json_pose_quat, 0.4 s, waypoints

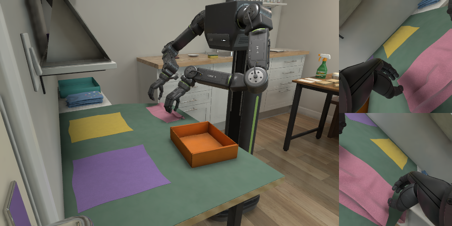R 453 -107 54, 5 0 -100, 100 3 5, 22, tips 13 24 103, 18 59 105, 4 60 105, -11 61 102, -23 62 91. L 452 104 55, 5 0 -100, -100 0 -5, 22, tips 13 -24 103, 17 -58 105, 3 -59 105, -11 -61 102, -23 -63 92. Base. Camera 876 1014 435, -38 -85 -37, -91 41 -1
{"right": {"position": [0.453, -0.107, 0.054], "rotation": [0.015, 0.695, 0.719, 0.017], "gripper": 0.022, "thumb": [0.013, 0.024, 0.103], "index": [0.018, 0.059, 0.105], "middle": [0.004, 0.060, 0.105], "ring": [-0.011, 0.061, 0.102], "little": [-0.023, 0.062, 0.091]}, "left": {"position": [0.452, 0.104, 0.055], "rotation": [0.016, -0.708, 0.706, -0.016], "gripper": 0.022, "thumb": [0.013, -0.024, 0.103], "index": [0.017, -0.058, 0.105], "middle": [0.003, -0.059, 0.105], "ring": [-0.011, -0.061, 0.102], "little": [-0.023, -0.063, 0.092]}, "base": [0.000, 0.000, 0.000]}

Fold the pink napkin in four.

{"right": {"position": [0.470, -0.105, 0.021], "rotation": [0.011, 0.695, 0.719, 0.011], "gripper": 0.028, "thumb": [0.012, 0.019, 0.105], "index": [0.018, 0.060, 0.106], "middle": [0.004, 0.060, 0.106]}, "left": {"position": [0.469, 0.105, 0.021], "rotation": [0.004, -0.708, 0.706, -0.005], "gripper": 0.029, "thumb": [0.013, -0.019, 0.105], "index": [0.017, -0.060, 0.106], "middle": [0.003, -0.060, 0.105], "little": [-0.023, -0.062, 0.092]}}
